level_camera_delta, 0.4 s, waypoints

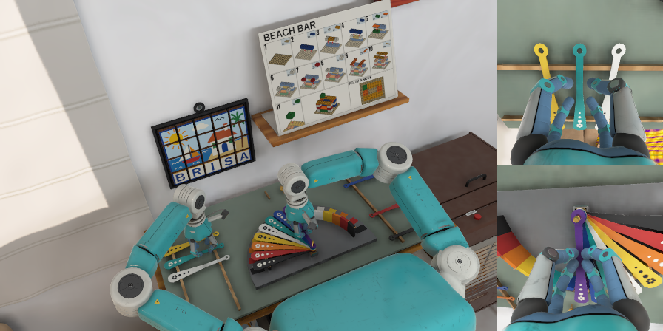R 60 991 845, 11 99 -1, -90 10 43, 11, tips 0 -13 122, 12 0 122, 0 12 122, -12 0 122. L -250 1014 827, 0 100 1, 92 0 -40, 32, tips 0 23 123, 23 0 123, 0 -23 123, -22 0 123. Base. Camera 1061, -7 64 76, 99 11 0

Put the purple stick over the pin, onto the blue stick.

R500500500500500500522t500490501i513500501m500513502r488500500 L500500500500500500499t500500500i500500500m500500500r499500500 B501500501
